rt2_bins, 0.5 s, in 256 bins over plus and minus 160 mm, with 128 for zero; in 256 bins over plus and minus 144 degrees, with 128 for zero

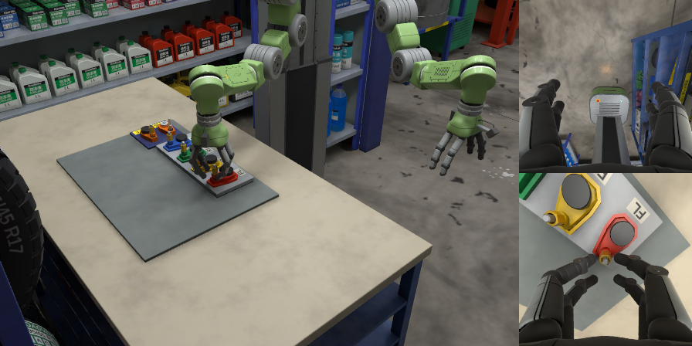R 291 -538 77, 0 0 -100, 66 75 0, 24, tips 18 -20 146, 18 20 146, -18 20 146, -18 -20 147. L 601 57 76, 0 0 -100, 0 -100 0, 126, tips 18 74 147, 18 -74 147, -18 -74 147, -18 74 147. Base. Camera 1335 -1005 826, -72 42 -55, 51 86 -1

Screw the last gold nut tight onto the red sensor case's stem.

0 129 143 128 128 128 185 206 128 128 128 128 128 128 128 128 128 128 128 128 128 128 128 128 128 128 0 128 128 128 128 128 128 128 128 128 128 128 128 128 128 128
